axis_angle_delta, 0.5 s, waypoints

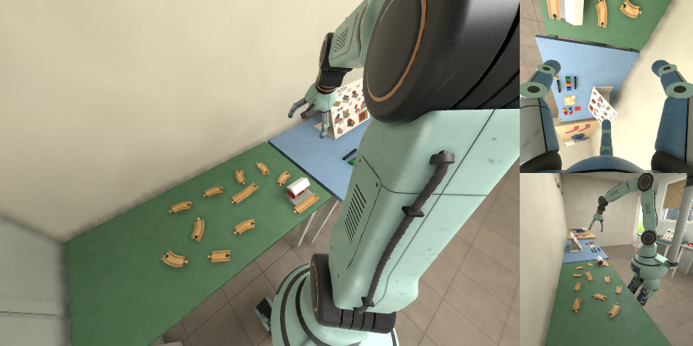R 376 -341 413, 30 -28 -91, 90 -24 36, 140, tips 0 -78 147, 67 39 147, -67 39 146. Base. Camera 33 163 777, 52 -40 -76, -61 -79 0

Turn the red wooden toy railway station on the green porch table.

position: -7.1 4.6 -2.0; rotation: 0.43 0.78 0.46 33.0; gripper: 14.0; index: 0.0 0.0 0.0; middle: 0.0 0.0 0.0
base: 0.0 0.0 0.0
